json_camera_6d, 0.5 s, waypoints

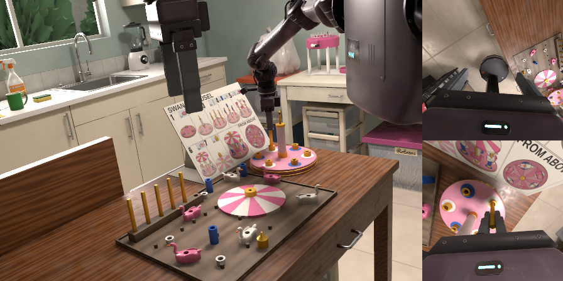R 222 -54 1560, 13 94 31, 19 -33 92, 11. L -37 -62 550, 13 94 31, -26 -27 93, 110. Base. Camera 586, -13 -94 -31
{"right": {"position": [0.222, -0.054, 1.560], "rotation": [-0.974, 0.058, 0.219, 0.187, -0.335, 0.924], "gripper": 0.011}, "left": {"position": [-0.037, -0.062, 0.550], "rotation": [-0.957, 0.200, -0.212, -0.261, -0.266, 0.928], "gripper": 0.110}, "base": [0.000, 0.000, 0.000]}

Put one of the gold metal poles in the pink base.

{"right": {"position": [0.224, -0.046, 1.561], "rotation": [-0.974, 0.059, 0.219, 0.187, -0.334, 0.924], "gripper": 0.000}, "left": {"position": [-0.037, -0.062, 0.550], "rotation": [-0.957, 0.200, -0.212, -0.261, -0.267, 0.928], "gripper": 0.110}, "base": [0.000, 0.000, 0.000]}
